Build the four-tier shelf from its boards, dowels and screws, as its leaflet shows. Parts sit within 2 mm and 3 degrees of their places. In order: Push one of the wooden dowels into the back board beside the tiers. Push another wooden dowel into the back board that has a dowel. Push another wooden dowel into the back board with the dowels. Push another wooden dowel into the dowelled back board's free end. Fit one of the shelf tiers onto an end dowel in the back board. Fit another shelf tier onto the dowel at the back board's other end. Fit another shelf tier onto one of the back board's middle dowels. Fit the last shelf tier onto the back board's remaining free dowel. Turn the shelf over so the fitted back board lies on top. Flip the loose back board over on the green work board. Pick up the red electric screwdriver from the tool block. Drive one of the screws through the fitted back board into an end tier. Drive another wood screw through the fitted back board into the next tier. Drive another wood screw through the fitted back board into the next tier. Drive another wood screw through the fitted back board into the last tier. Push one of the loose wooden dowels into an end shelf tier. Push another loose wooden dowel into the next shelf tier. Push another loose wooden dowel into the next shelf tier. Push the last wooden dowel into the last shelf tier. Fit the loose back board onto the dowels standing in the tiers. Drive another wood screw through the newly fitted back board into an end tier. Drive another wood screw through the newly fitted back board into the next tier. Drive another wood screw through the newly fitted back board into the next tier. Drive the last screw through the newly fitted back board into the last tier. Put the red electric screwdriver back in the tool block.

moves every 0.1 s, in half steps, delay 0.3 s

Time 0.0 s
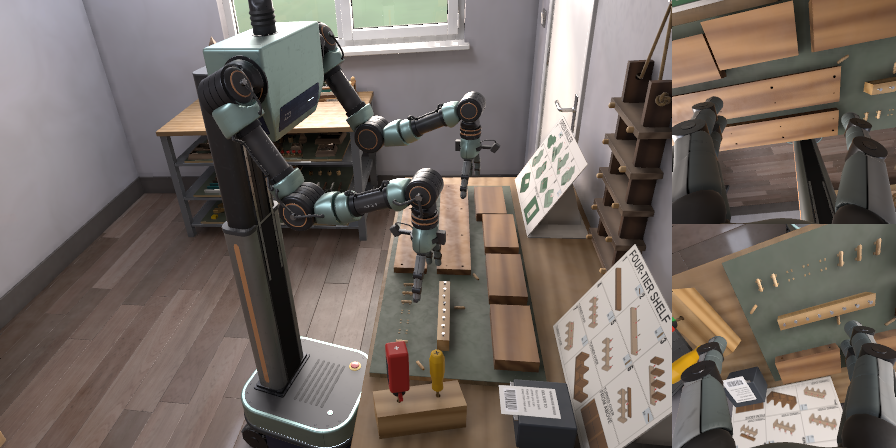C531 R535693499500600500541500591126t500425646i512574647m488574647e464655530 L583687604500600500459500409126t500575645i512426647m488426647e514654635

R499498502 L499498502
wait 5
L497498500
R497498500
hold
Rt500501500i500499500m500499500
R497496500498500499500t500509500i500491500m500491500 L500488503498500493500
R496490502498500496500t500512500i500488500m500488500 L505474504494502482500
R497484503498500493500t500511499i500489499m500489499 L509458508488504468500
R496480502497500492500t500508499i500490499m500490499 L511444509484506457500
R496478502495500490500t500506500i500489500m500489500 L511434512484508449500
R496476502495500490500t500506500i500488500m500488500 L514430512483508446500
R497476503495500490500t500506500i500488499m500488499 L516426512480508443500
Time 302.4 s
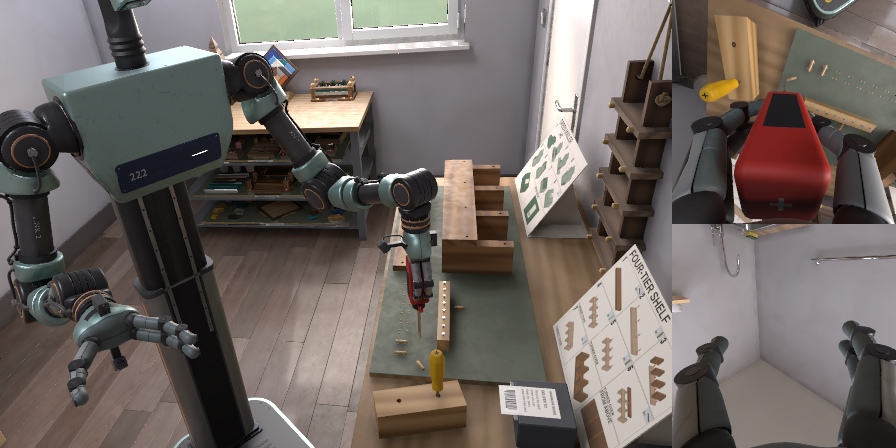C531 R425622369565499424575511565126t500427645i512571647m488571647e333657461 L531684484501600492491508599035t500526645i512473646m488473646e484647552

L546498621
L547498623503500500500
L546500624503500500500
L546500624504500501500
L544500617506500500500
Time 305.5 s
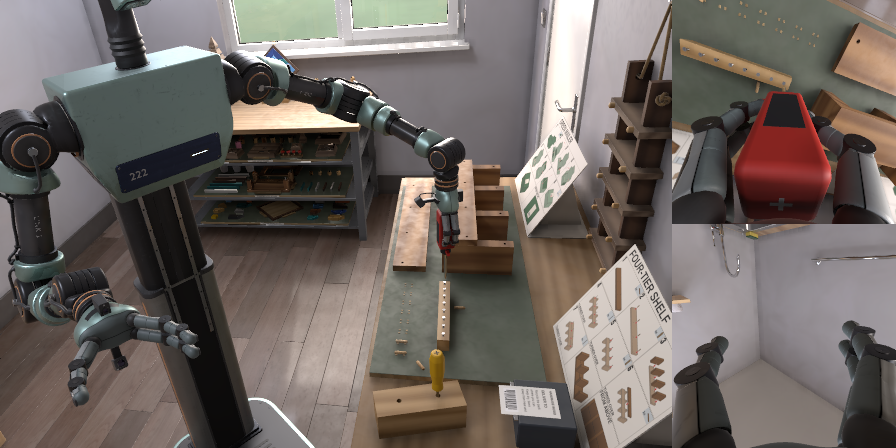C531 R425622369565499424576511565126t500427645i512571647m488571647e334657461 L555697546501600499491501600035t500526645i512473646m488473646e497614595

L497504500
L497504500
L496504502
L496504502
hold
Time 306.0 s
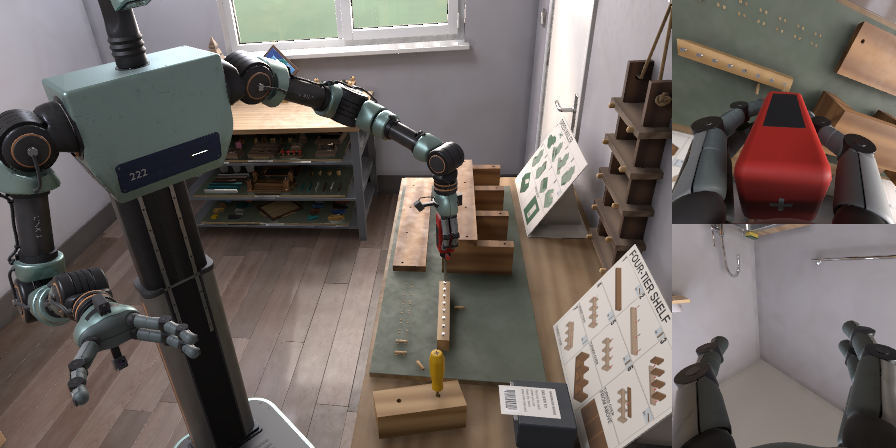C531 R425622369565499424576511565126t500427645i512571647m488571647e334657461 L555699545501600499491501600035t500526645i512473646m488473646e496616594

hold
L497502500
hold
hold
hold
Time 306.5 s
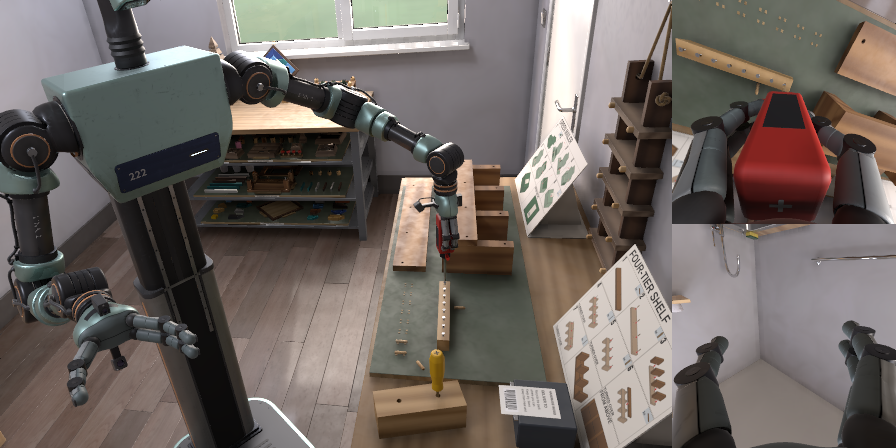C531 R425622369565499424576511565126t500427645i512571647m488571647e334657461 L555699545501600499491501600035t500526645i512473646m488473646e496617594

hold
hold
hold
hold
hold
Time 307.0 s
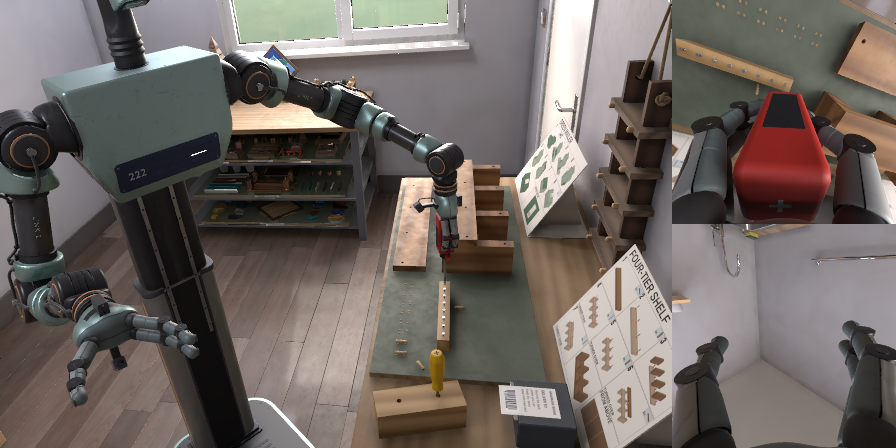C531 R425622369565499424576511565126t500427645i512571647m488571647e334657461 L555699545501600499491501600035t500526645i512473646m488473646e495617594

hold
hold
hold
hold
hold
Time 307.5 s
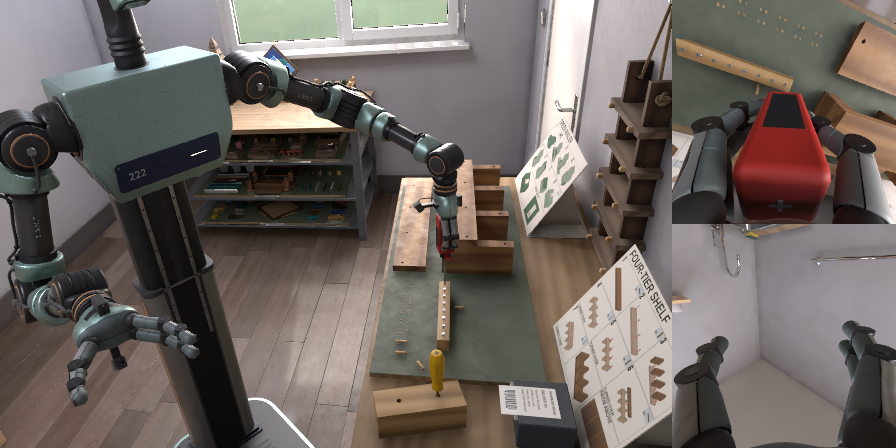C531 R425622369565499424576511565126t500427645i512571647m488571647e334657461 L555699545501600499491501600035t500526645i512473646m488473646e495617594

hold
hold
hold
Lt500467486i500530488
hold
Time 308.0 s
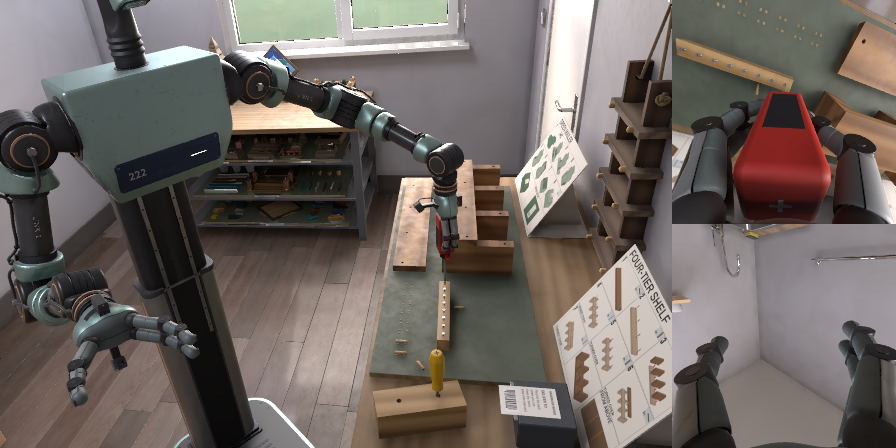C531 R425622369565499424576511565126t500427645i512571647m488571647e334657461 L555699545501600499491501600035t500526645i512473646m488473646e495617594

hold
hold
hold
hold
hold
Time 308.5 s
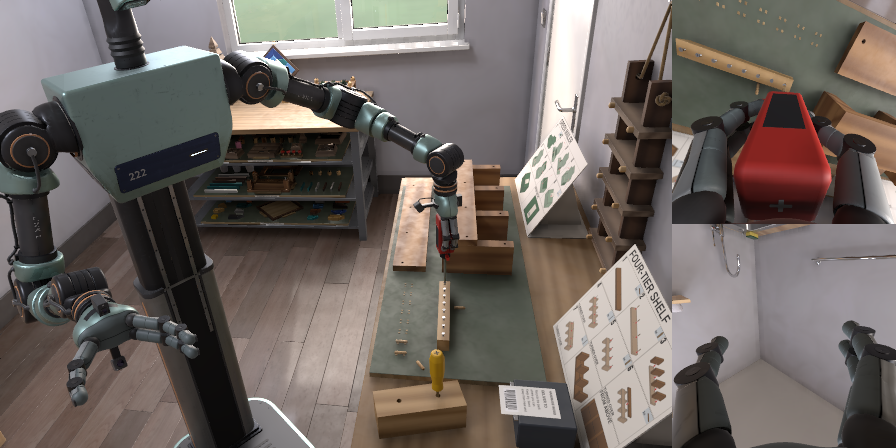C531 R425622369565499424576511565126t500427645i512571647m488571647e334657461 L555699545501600499491501600035t500526645i512474646m488473646e495617594

hold
hold
L496494502
L496486502
L499474502
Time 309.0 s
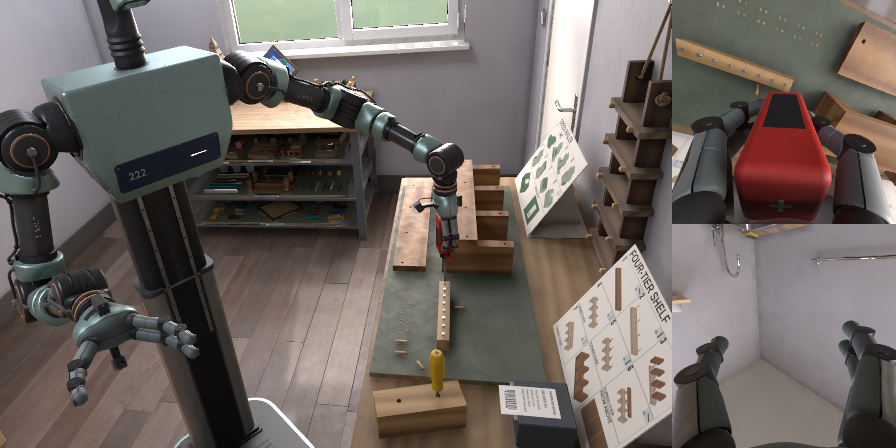C531 R425622369565499424576511565126t500427645i512571647m488571647e334657461 L555699545501600499491501600035t500526645i512474646m488473646e495617594

L497466500
L497462500
L494464500
L497462500
L498460499
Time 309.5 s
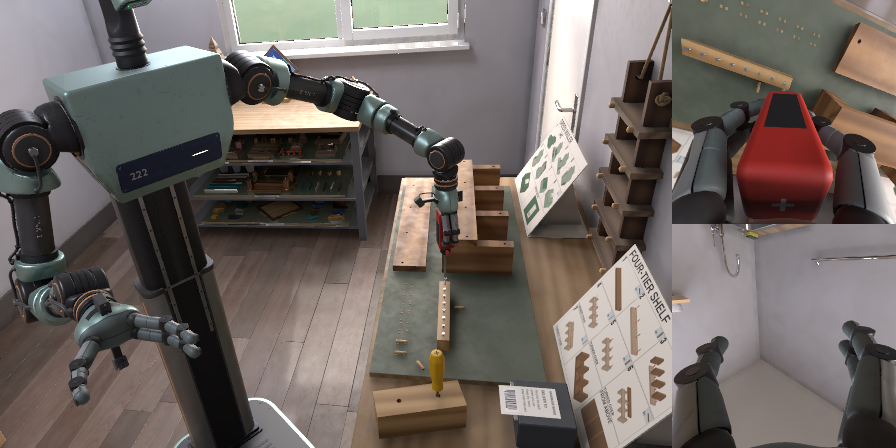C531 R425622369565499424576511565126t500427645i512571647m488571647e334657461 L555694545501600499491501600035t500526645i512474646m488474646e498610596

L509454492
L520446483
L535424472
L544406467
L544406467
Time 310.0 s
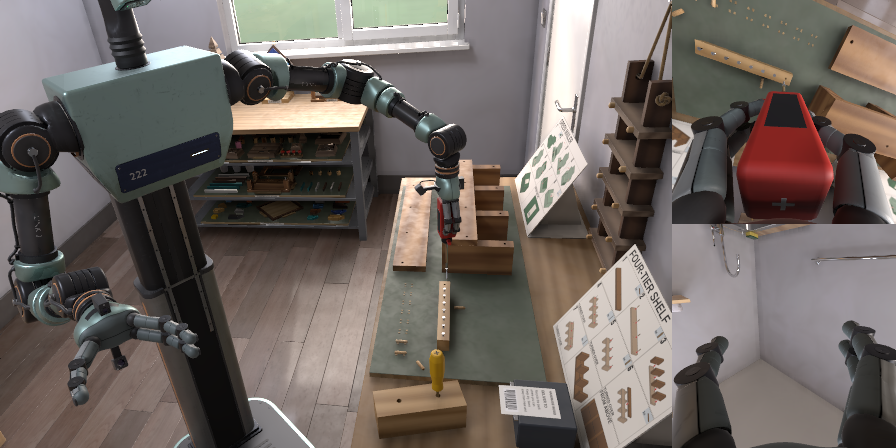C531 R425622369565499424576511565126t500427645i512571647m488571647e334657461 L557684544501600499491501600035t500526645i512474646m488474646e502601597

L538422472
L527440478
L519456484
L508474494
hold
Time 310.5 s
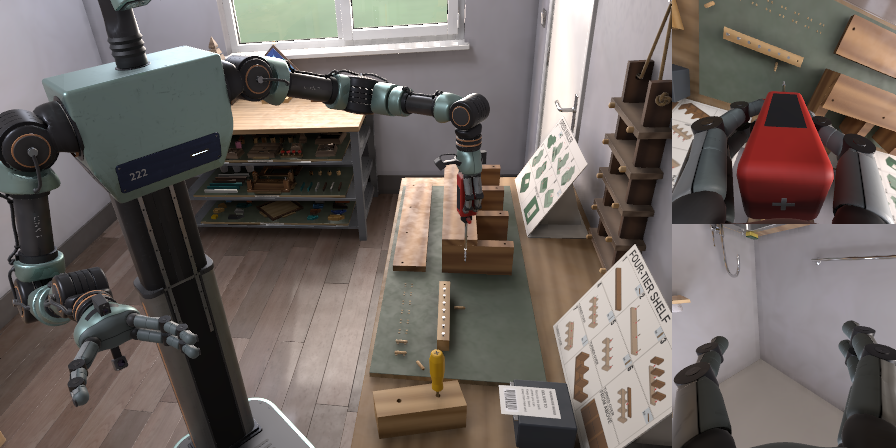C531 R425622369565499424576511565126t500427645i512571647m488571647e334657461 L568664536501600499491501600035t500526645i512474646m488474646e505609586

hold
hold
hold
B500505504
B499515511
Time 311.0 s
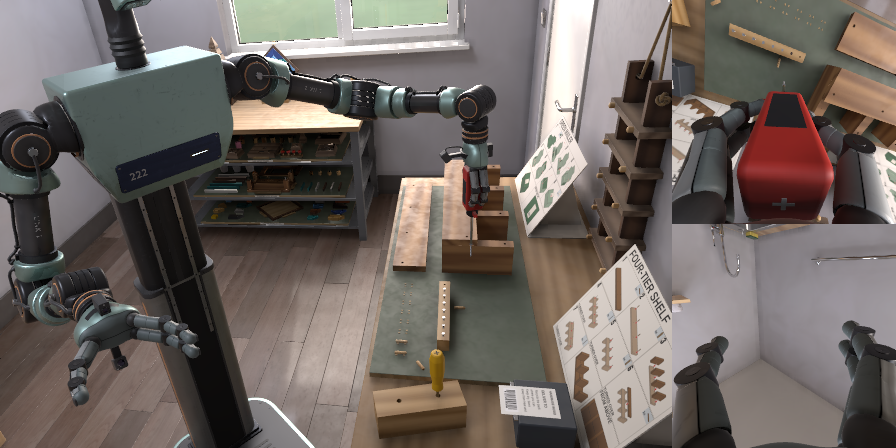C531 R425622369565499424576511565126t500427645i512571647m488571647e334657461 L570662535501600499491501600035t500526645i512474646m488474646e506610584

B497527519
L503500508 B495538526
B494548533
B493556539
B492561543
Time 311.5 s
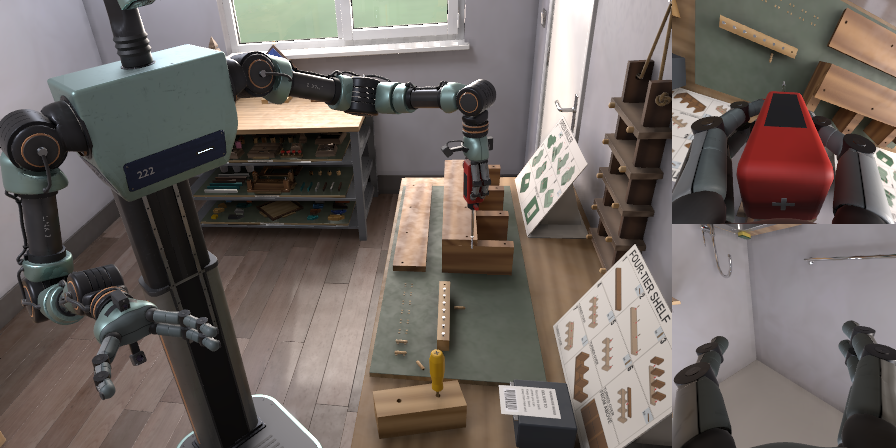C531 R437622376569499427572510568126t500427645i512571647m488571647e343657466 L575661549502600500487500599035t500526645i512474646m488474646e510610596

B491565546
B490569549
L493494502498500499500 B491568549
B491567549
B491566548
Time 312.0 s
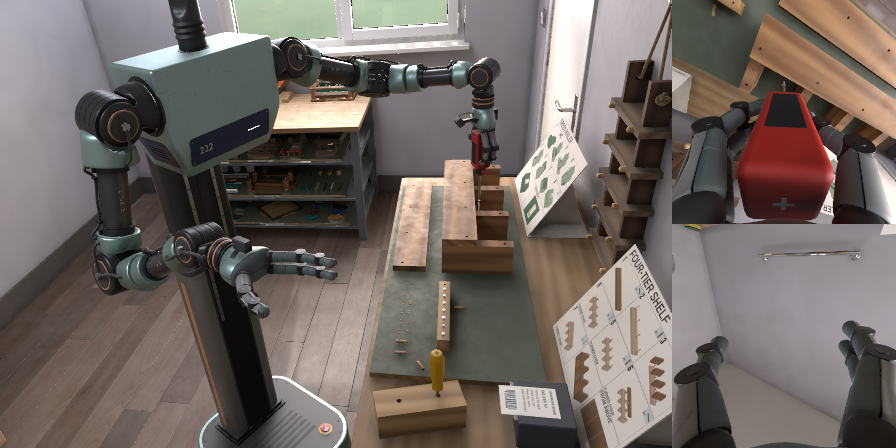C531 R483622412579499439561511579126t500427645i512571647m488571647e374657485 L591662605501600499471501596035t500526645i512474646m488474646e518610640

B491562545
L494494498 B493555539
B494546533
B495538527
L492490491 B497527519
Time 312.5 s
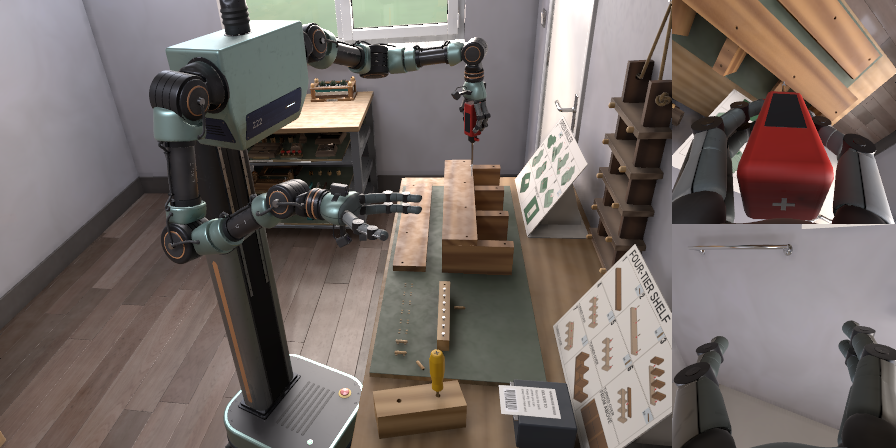C531 R522622457588499453547511588126t500427645i512571647m488571647e403657509 L597662664501600499456502590035t500526645i512474646m488474646e519609686

B499517512
hold
hold
hold
hold
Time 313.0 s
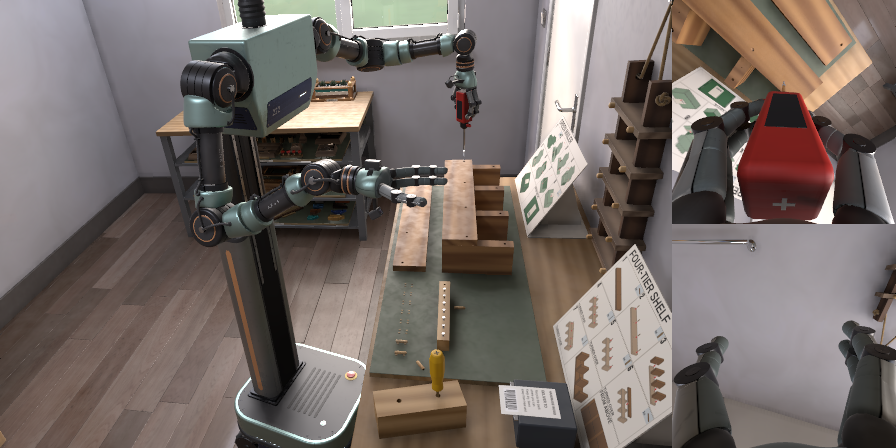C531 R535622474591499458542511590126t500427645i512571647m488571647e412657518 L596662686502600499450502587035t500526645i512474646m488474646e517610704

hold
hold
hold
hold
hold
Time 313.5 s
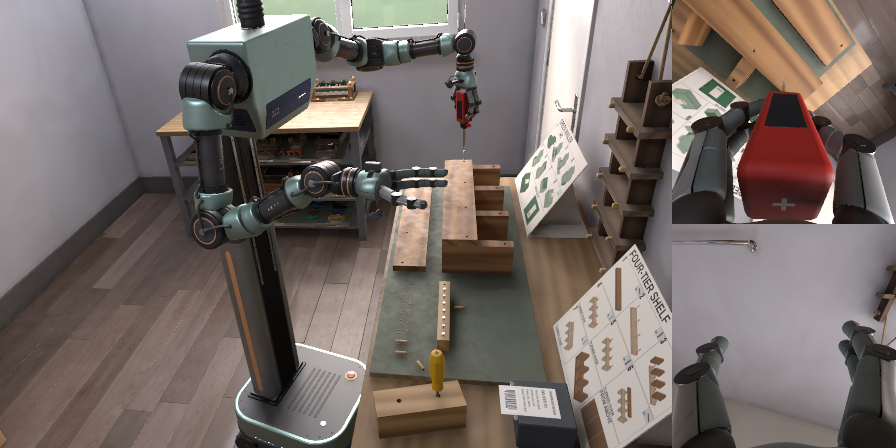C531 R534622473591499458541511590126t500427645i512571647m488571647e413657519 L596662685502600499450502587035t500526645i512474646m488474646e518610703

hold
L501488517
L508484539
L516482561
L519486572
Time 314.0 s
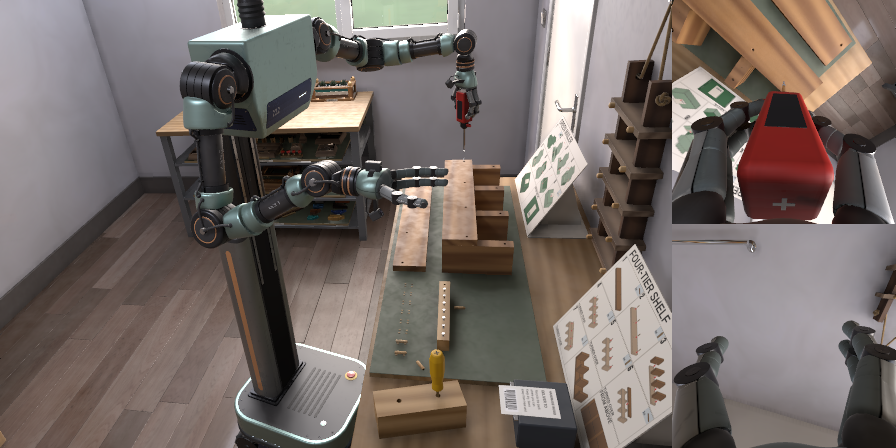C531 R534622473591499458542511590126t500427645i512571647m488571647e413657519 L597661686502600499451501587035t500526645i512474646m488474646e518609703

L516502564502500501500
L509520542
L503530518
L499528504501500498500
L496514499
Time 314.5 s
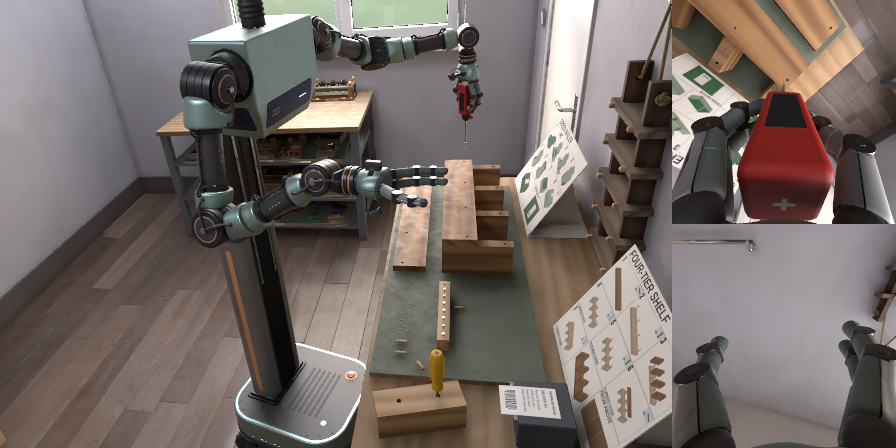C531 R534622474591499458541511590126t500427645i512571647m488571647e413657519 L601662702501600499451501587035t500526645i512474646m488474646e521609701

hold
hold
hold
hold
hold
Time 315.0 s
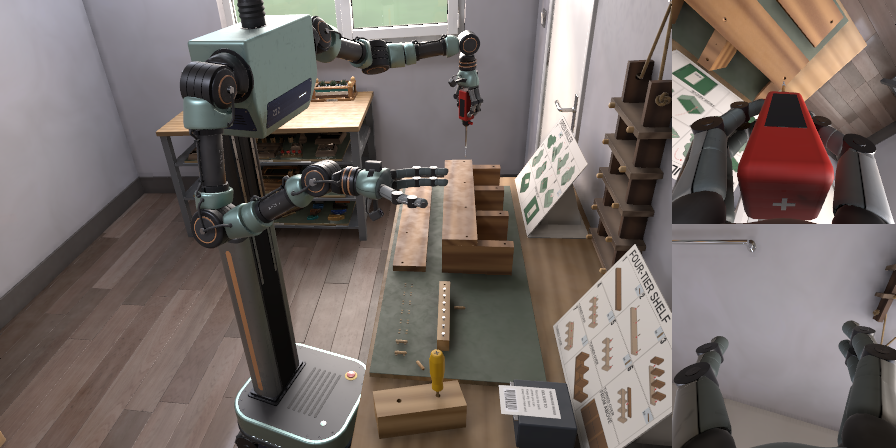C531 R534622473591499458541511590126t500427645i512571647m488571647e413657519 L602666702501600500451501587035t500526645i512474646m488474646e521611700

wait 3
L494496498
L493498496
L490500494502500501500
L490500494
L491502495503500500500
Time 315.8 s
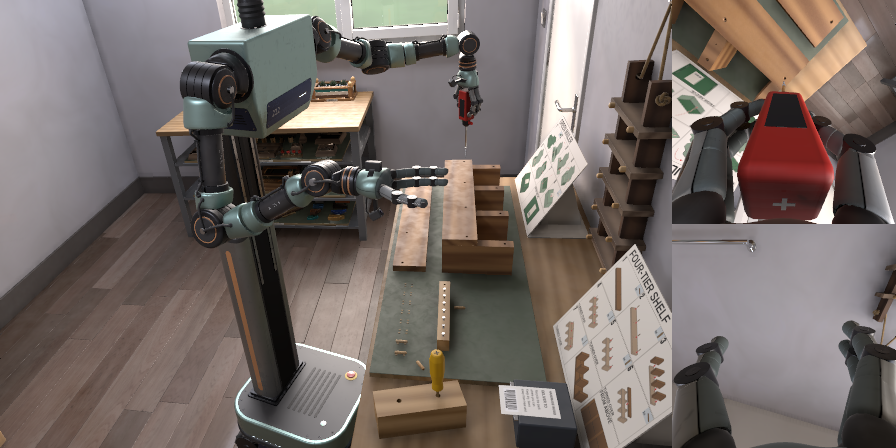C531 R534622473591499458541511590126t500427645i512571647m488571647e413657519 L602667702501600500451501587035t500526645i512474646m488474646e521611700

L494504498
L496504499
L496504499
L497504497
L497504497
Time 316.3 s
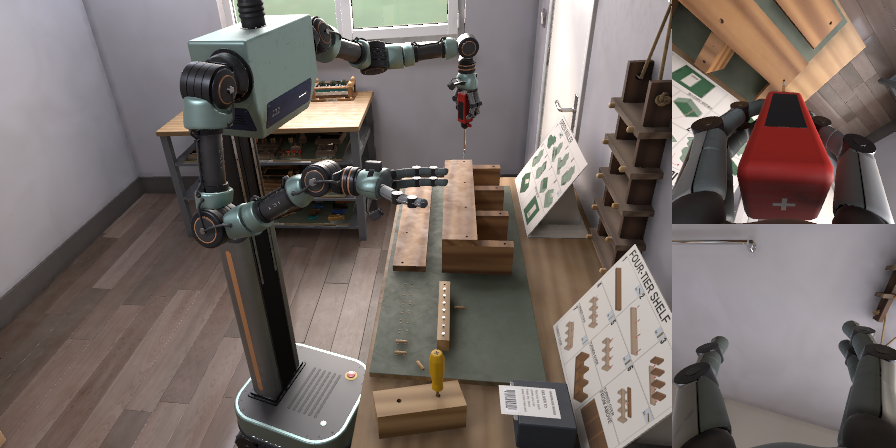C531 R534622473591499458541511590126t500427645i512571647m488571647e413657519 L601669701501600501450499587035t500526645i512474646m488474646e520612700

L497504497
L496504499
L494506500
L494506500
L496506499
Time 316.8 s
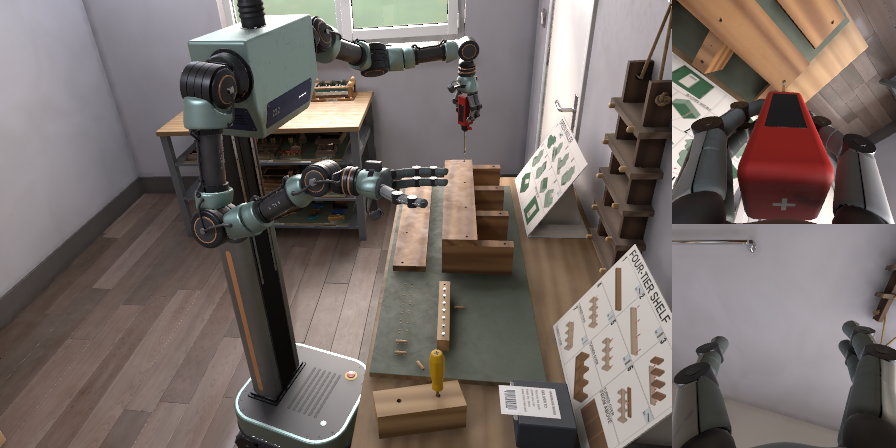C531 R534622473591499458541511590126t500427645i512571647m488571647e413657519 L601671701501600501450499587035t500526645i512474646m488474646e520613699

L497506497
L497504497
L496504499
L496504499
L496506499
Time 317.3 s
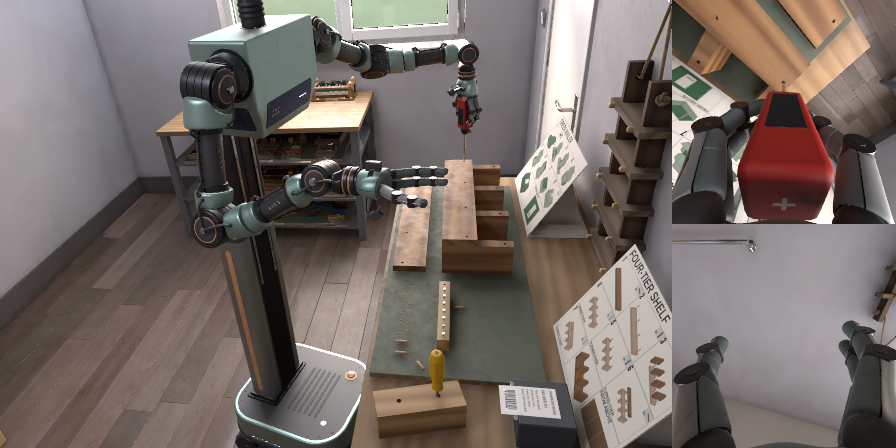C531 R534622473591499458541511590126t500427645i512571647m488571647e413657519 L601674701501600501450499587035t500526645i512474646m488474646e520615698

L496504499
L496502499
L496504499
L496506499
L497496500
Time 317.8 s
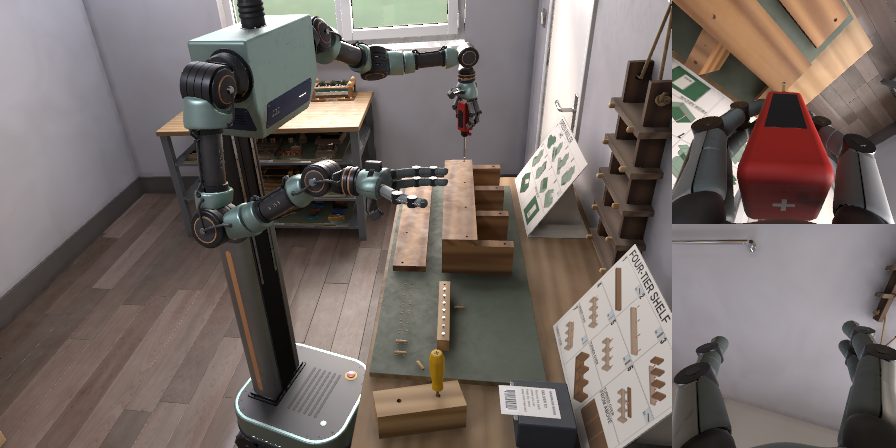C531 R534622473591499458541511590126t500427645i512571647m488571647e413657519 L601676701501600501451499587035t500526645i512474646m488474646e520615698

hold
hold
hold
hold
hold
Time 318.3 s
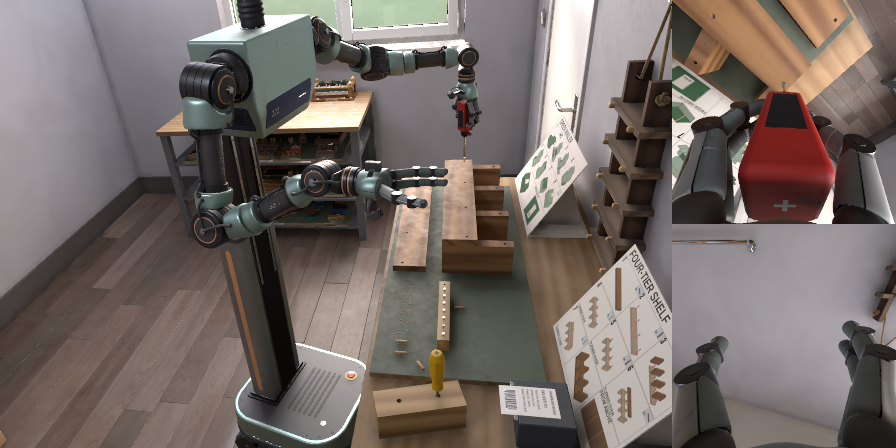C531 R535622473591499458541511590126t500427645i512571647m488571647e413657519 L601676702501600501450499587035t500526645i512474646m488474646e520615698

hold
L496498499
L496502499
L496508499
L496514499
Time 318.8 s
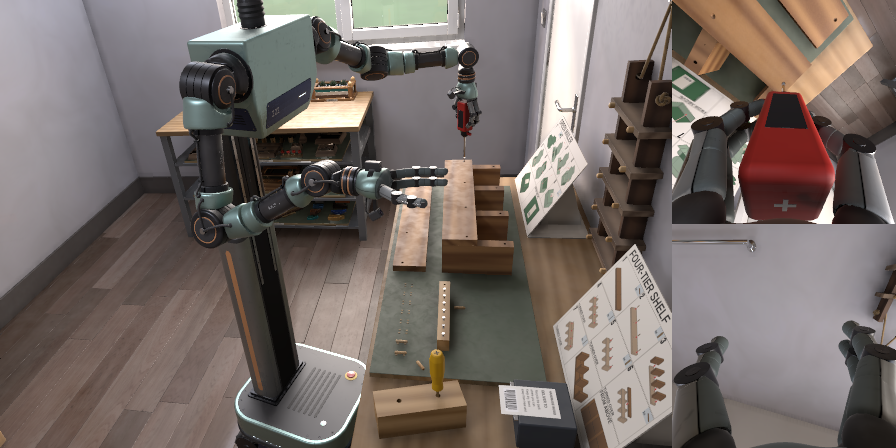C531 R534622473591499458541511590126t500427645i512571647m488571647e413657519 L601676701501600501450500587035t500526645i512474646m488474646e520615698

L496518499
L498522499
L498524499
L497526500t500465483i500527490m500527491
hold
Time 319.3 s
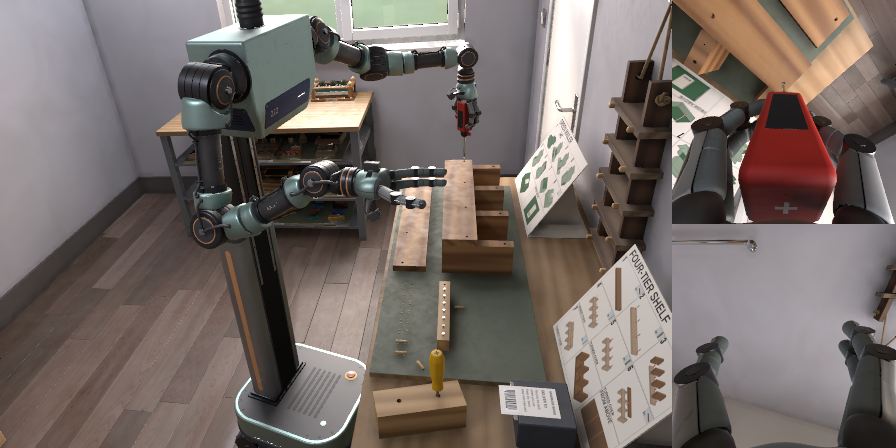C531 R534622473591499458542510590126t500427645i512571647m488571647e413657519 L601676701502600502450499587035t500526645i512474646m488474646e521616697

L497528503
L499528502
hold
L496528502
hold
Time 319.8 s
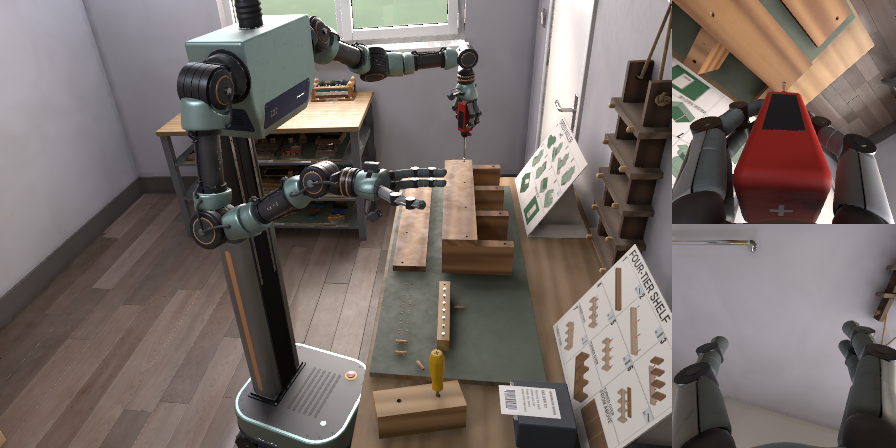C531 R533622473591499458542510590126t500427645i512571647m488571647e413657519 L601677701502600502450500587035t500525644i512473646m488473646e521616696

L496528502
L497528503
L497528503
L496528502
L496528502
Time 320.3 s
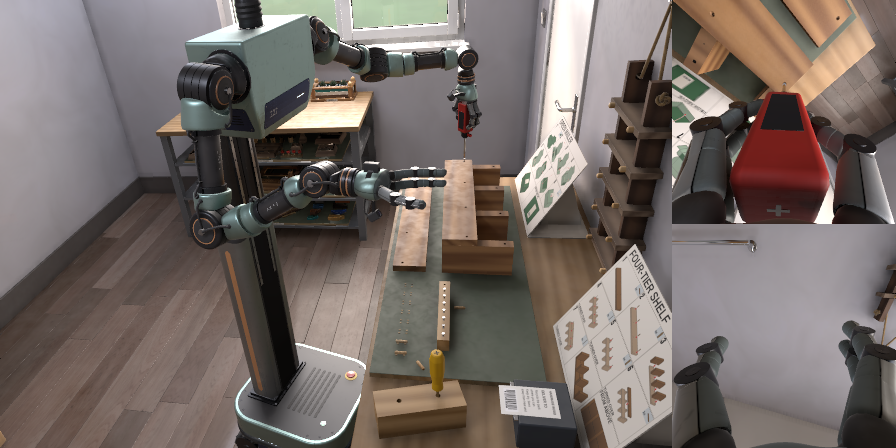C531 R533622473591499458542510590126t500427645i512571647m488571647e413657519 L601678701502600502450500587035t500525644i512473646m488473646e521617696

hold
L497530503
hold
hold
L496528502
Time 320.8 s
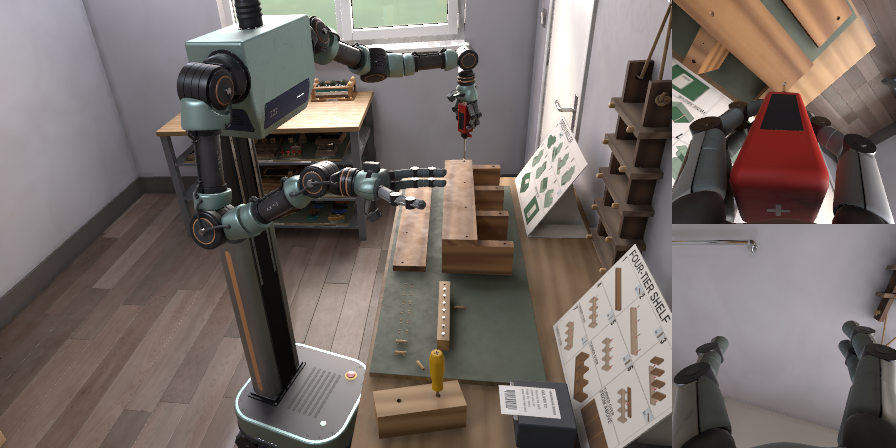C531 R533622473591499458542510590126t500427645i512571647m488571647e413657519 L601678701502600502450500587035t500525644i512473646m488473646e521617696

L496530502
hold
hold
L496530502
hold
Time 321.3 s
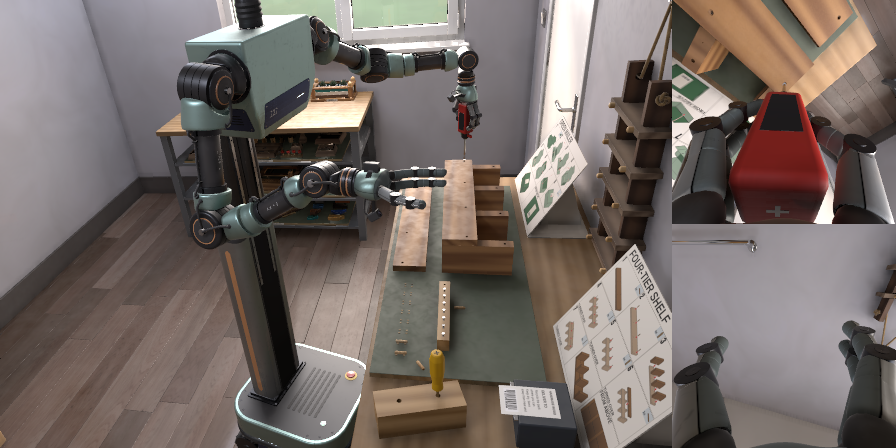C531 R533622472591499458542510590126t500427645i512571647m488571647e413657519 L601679701502600502450500586035t500525644i512473646m488473646e521617696

hold
L496530502
hold
L496530502
hold
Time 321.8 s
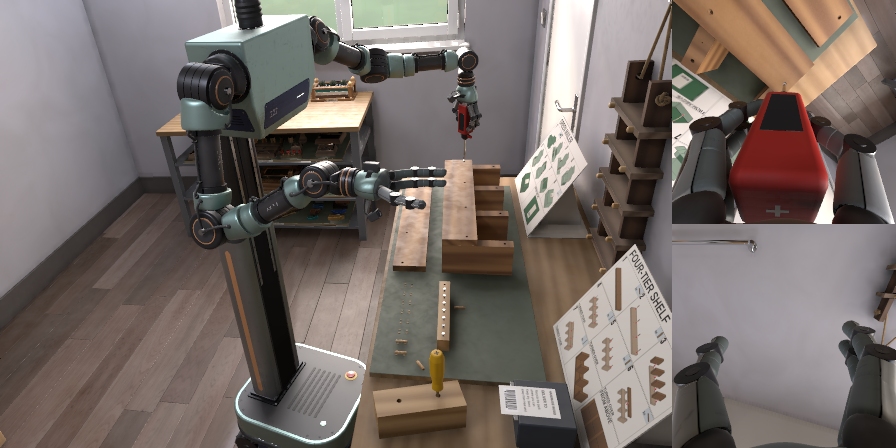C531 R533622473591499458542510590126t500427645i512571647m488571647e413657519 L601679701502600502450500586035t500525644i512473646m488473646e521617696

L496530502
hold
L495530503
hold
L493530502
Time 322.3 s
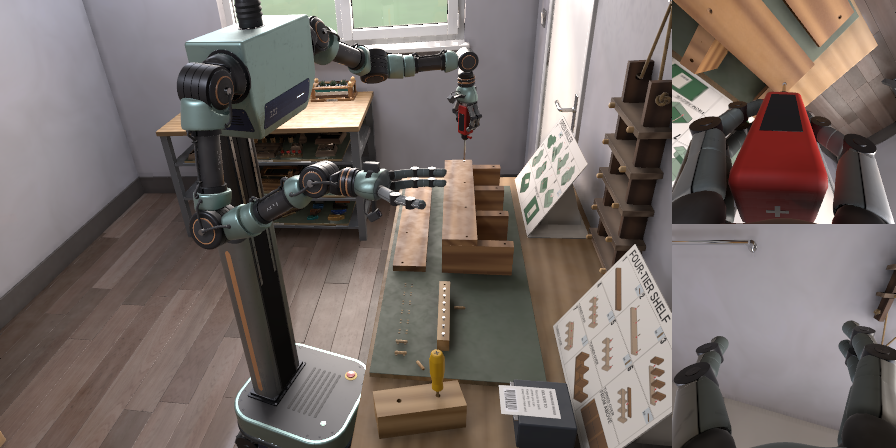C531 R533622472591499458542510590126t500427645i512571647m488571647e413657519 L601679701502600502450500586035t500525644i512473646m488473646e521618695

L494530500
L496530502
hold
L496530502
hold
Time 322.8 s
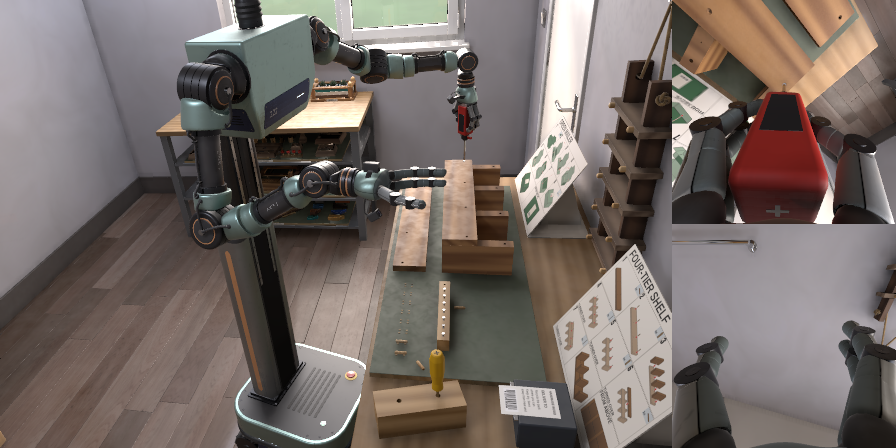C531 R533622472591499458542510590126t500427645i512571647m488571647e413657519 L601680701502600502449500586035t500525644i512473646m488473646e521618695

L496530502
L495532503
hold
L493530502
hold
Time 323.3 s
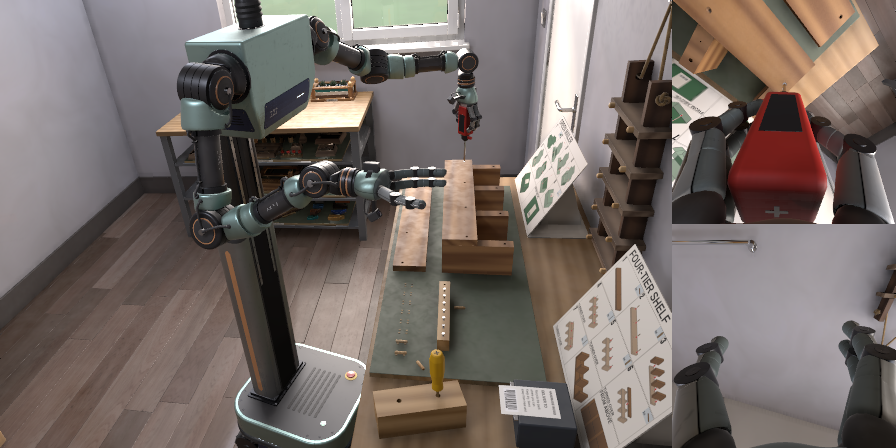C531 R533622472591499458542510590126t500427645i512571647m488571647e413657519 L601680701502600502449500586035t500525644i512472646m488473646e521618695

L496530502
hold
L496530502
hold
L495532503
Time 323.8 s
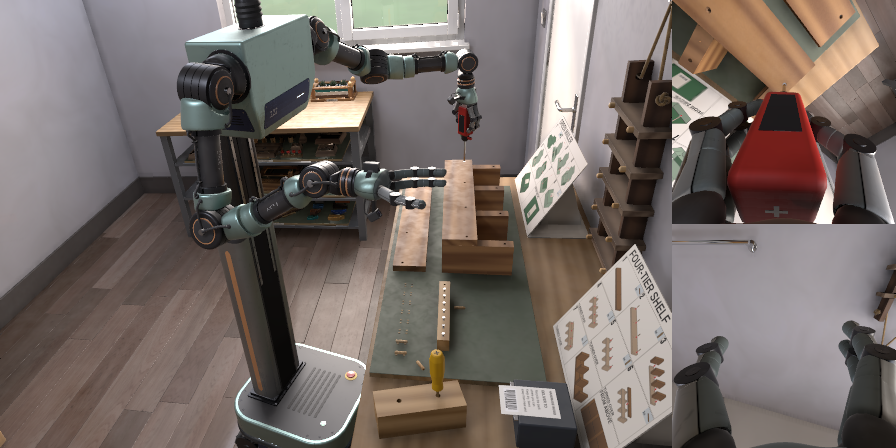C531 R533622473591499458542510590126t500427645i512571647m488571647e413657519 L601681701502600502449500586035t500525644i512472646m488473646e521618695

hold
hold
hold
hold
hold
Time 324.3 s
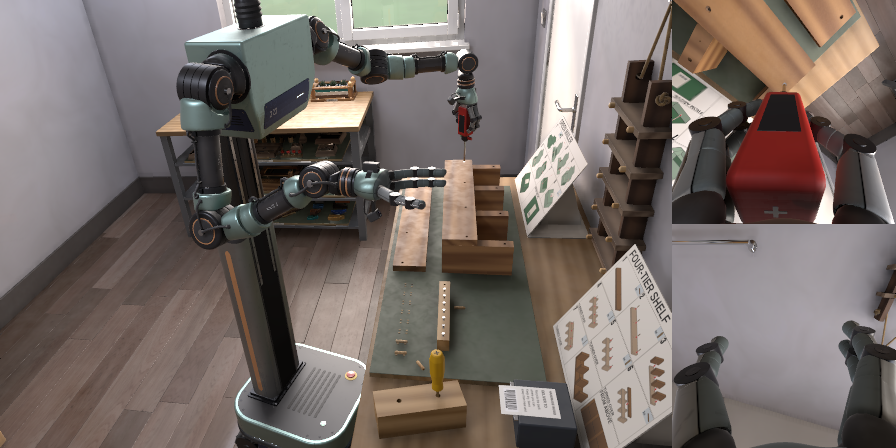C531 R533622472591499458542510590126t500427645i512571647m488571647e413657519 L601681701502600502449500586035t500525644i512472646m488473646e521618695

hold
hold
hold
L496512502
L496492502
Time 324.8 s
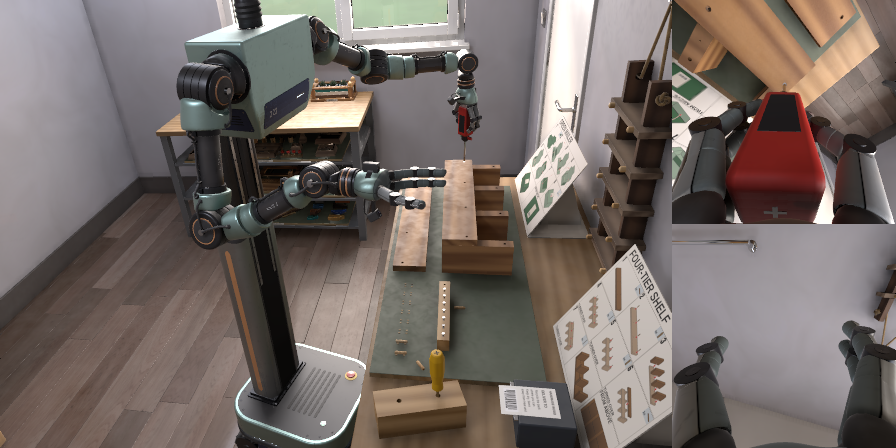C531 R533622472591499458542510590126t500427645i512571647m488571647e413657519 L601681701502600502449500586035t500524644i512472646m488473646e521618695

L497480503
L497468503
L494470500
hold
L491492495
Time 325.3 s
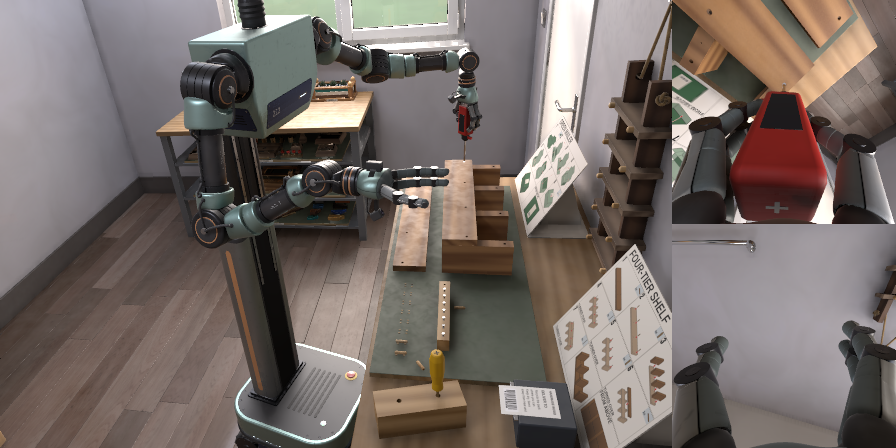C531 R535622474591499458541511590126t500427645i512571647m488571647e413657519 L602678702501600501450500587035t500525644i512472646m488472647e521616697

hold
B500499499
B496493490
B490481473
L492490493500500500500 B482468454
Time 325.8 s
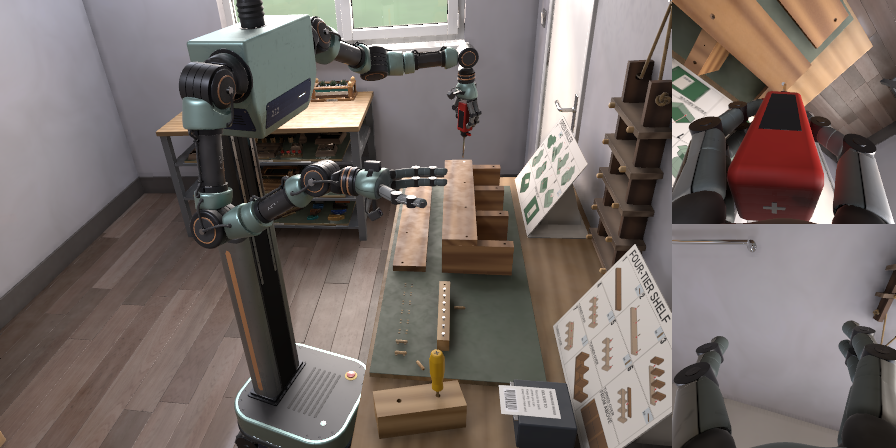C531 R534622473591499458542511590126t500427645i512571647m488571647e413657519 L601677701501600501451499587035t500525644i512472646m488472647e520616697

B476459442
B474456438
B476458441
B480465450
B486477466
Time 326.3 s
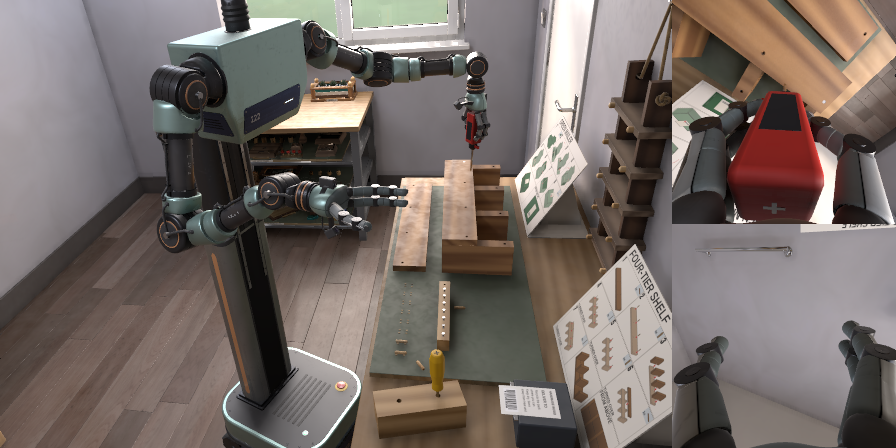C531 R497622448583499444555510583126t500428645i512571647m488571647e383657512 L600676663500600501465499594035t500525644i512472646m488472647e519615673

hold
hold
hold
hold
hold
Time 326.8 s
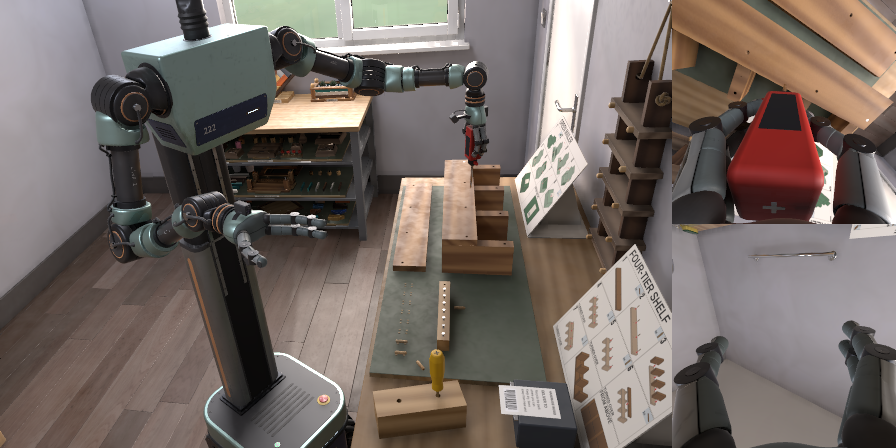C531 R471622436577499436563510577126t500428645i512571647m488571647e367657512 L595676639501600501475499597035t500525644i512472646m488472647e517616655

hold
hold
hold
hold
L502500501
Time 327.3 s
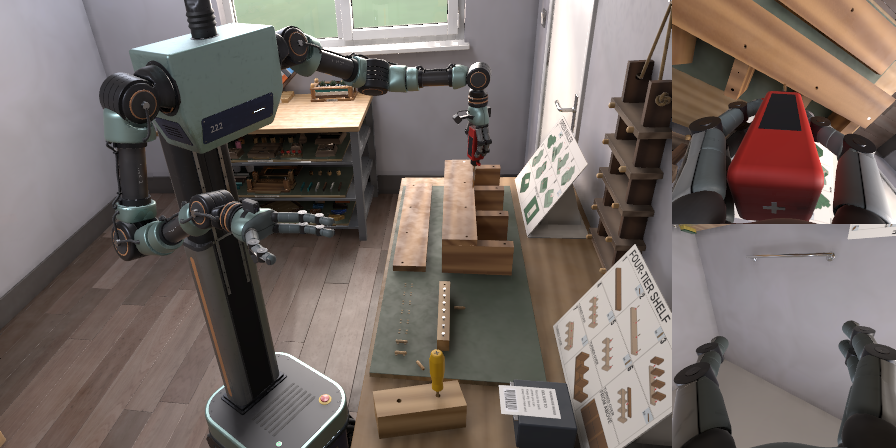C531 R472622436577499436563511577126t500428645i512571647m488571647e366657512 L595676639501600501475499597035t500525644i512472646m488472647e517616656

hold
L495486485
L492474464497500500500
L488464434496502502500
L485462410497502503500
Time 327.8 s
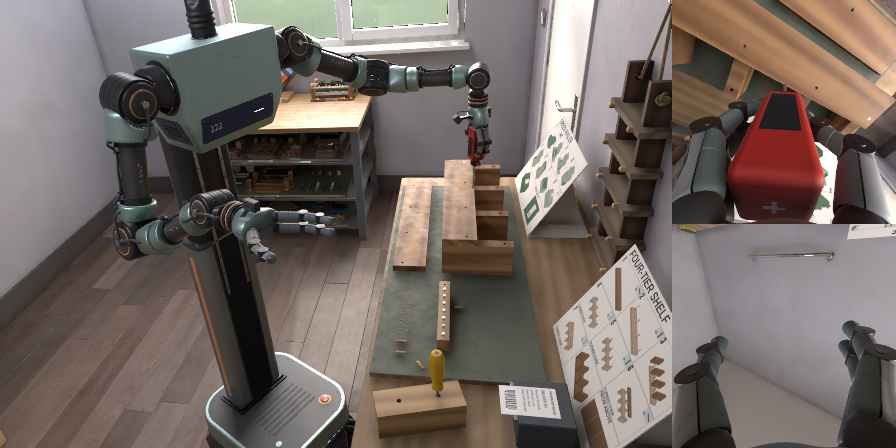C531 R473622437577499436563511577126t500428645i512571647m488571647e367657512 L596676639500600501475499597035t500525644i512472646m488472647e517616656

L481466391503504503500
L472478383506504502500
L464488376506506502500
L462496379504504501500
L460500378499504502500t500467485m500529489
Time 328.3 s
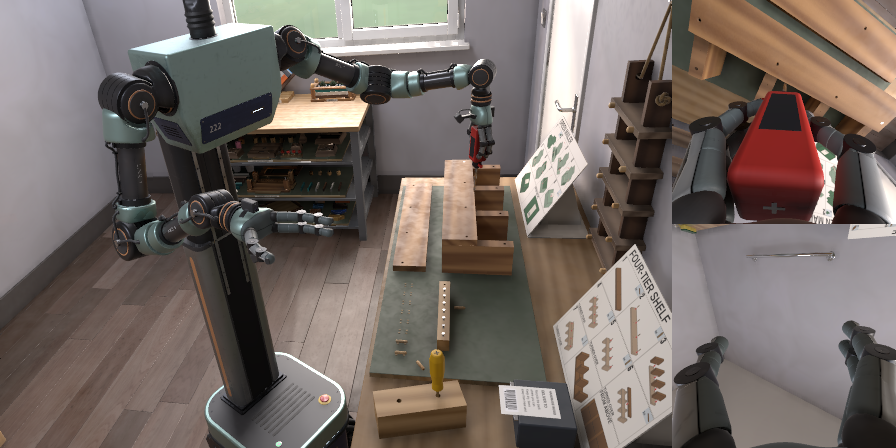C531 R473622436577499436564511576126t500428645i512571647m488571647e367657512 L592669616498600501477498597035t500525644i512472646m488472647e519622644

L462502379492502501500
L462500385487500500500
L459502385484500500500
L453506386486500501500
L445512389492498501500
